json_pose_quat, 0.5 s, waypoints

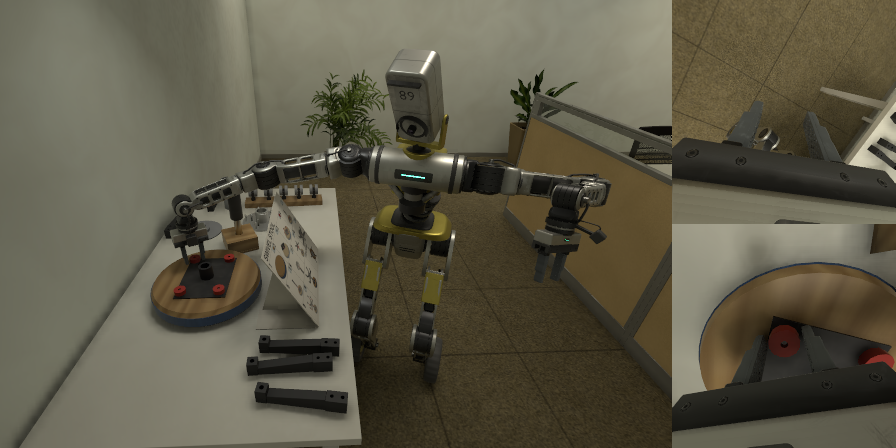R 361 -695 81, 0 0 -100, -77 64 -1, 45. L 320 390 254, 29 0 -96, 63 -75 19, 52. Base. Camera 1197 106 839, -82 -27 -51, -32 95 1
{"right": {"position": [0.361, -0.695, 0.081], "rotation": [0.001, -0.423, 0.906, -0.003], "gripper": 0.045}, "left": {"position": [0.320, 0.390, 0.254], "rotation": [0.050, 0.926, 0.348, 0.136], "gripper": 0.052}, "base": [0.000, 0.000, 0.000]}

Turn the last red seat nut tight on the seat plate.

{"right": {"position": [0.361, -0.696, 0.080], "rotation": [0.002, -0.817, 0.577, -0.001]}}
